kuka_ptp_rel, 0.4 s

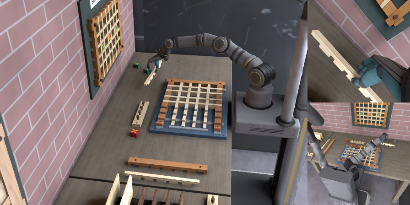R joints 40 65 30 45 -16 39 -20, 657 -252 48, 0 0 -100, 100 -8 0, 12, tips 12 26 105, 18 51 106, 3 51 106. Torso joints 522. Base. Camera 275 1659 1072, 17 -83 -54, -98 -18 -2

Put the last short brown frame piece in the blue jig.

PTP_REL {A1 5.84, A2 -7.12, A3 5.40, A4 14.14, A5 1.90, A6 -2.73, A7 -7.68}
GRIP(0.0)
